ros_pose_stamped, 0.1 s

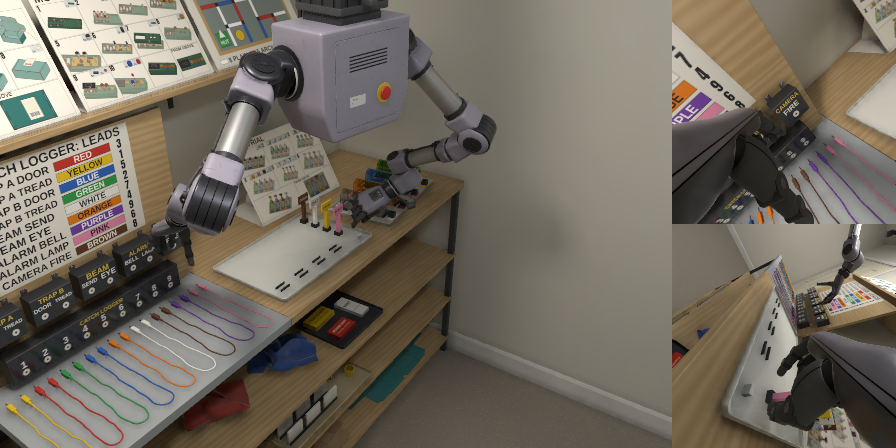R 206 -255 67, 55 14 -82, 1 99 17, 22, tips 15 21 124, 23 72 125, 5 44 74, -11 40 66, -27 37 60. L 246 377 204, 0 0 -100, -100 0 0, 96, tips 15 12 123, 26 -105 124, 5 -106 125, -16 -106 122, -40 -102 103. Base. Camera -1073 1016 1060, 65 -59 -49, -68 -73 -2
right_pose: {position: {x: 0.2056, y: -0.2551, z: 0.0666}, orientation: {x: 0.027, y: 0.955, z: 0.082, w: 0.285}}
right_gripper: {position: 0.0224}
right_thumb: {thumb_x: 0.0151, thumb_y: 0.0206, thumb_z: 0.1240}
right_index: {index_x: 0.0228, index_y: 0.0723, index_z: 0.1254}
right_middle: {middle_x: 0.0050, middle_y: 0.0436, middle_z: 0.0741}
right_ring: {ring_x: -0.0113, ring_y: 0.0401, ring_z: 0.0658}
right_little: {little_x: -0.0270, little_y: 0.0375, little_z: 0.0595}
left_pose: {position: {x: 0.2456, y: 0.3769, z: 0.2042}, orientation: {x: -0.707, y: 0.707, z: 0.000, w: 0.001}}
left_gripper: {position: 0.0960}
left_thumb: {thumb_x: 0.0150, thumb_y: 0.0120, thumb_z: 0.1231}
left_index: {index_x: 0.0259, index_y: -0.1054, index_z: 0.1244}
left_middle: {middle_x: 0.0050, middle_y: -0.1062, middle_z: 0.1253}
left_ring: {ring_x: -0.0161, ring_y: -0.1063, ring_z: 0.1217}
left_little: {little_x: -0.0397, little_y: -0.1020, little_z: 0.1032}
base: {forward: 0.0000, left: 0.0000, turn_left: 0.000}

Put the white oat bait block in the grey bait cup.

right_pose: {position: {x: 0.2050, y: -0.2559, z: 0.0566}, orientation: {x: 0.025, y: 0.955, z: 0.085, w: 0.283}}
right_gripper: {position: 0.0225}
right_thumb: {thumb_x: 0.0151, thumb_y: 0.0204, thumb_z: 0.1240}
right_index: {index_x: 0.0232, index_y: 0.0723, index_z: 0.1253}
right_middle: {middle_x: 0.0050, middle_y: 0.0436, middle_z: 0.0737}
right_ring: {ring_x: -0.0115, ring_y: 0.0400, ring_z: 0.0658}
right_little: {little_x: -0.0270, little_y: 0.0375, little_z: 0.0596}
left_pose: {position: {x: 0.2456, y: 0.3768, z: 0.2041}, orientation: {x: -0.707, y: 0.707, z: 0.000, w: 0.000}}
base: {forward: 0.0000, left: 0.0002, turn_left: 0.000}
